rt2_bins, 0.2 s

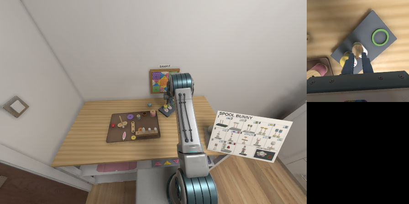R 710 -47 857, 13 -2 -99, -3 -100 1, 18. Base. Camera 5 145 1562, 71 -5 -70, -7 -100 0

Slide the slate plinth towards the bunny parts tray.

0 128 128 132 128 128 128 214 128 128 128
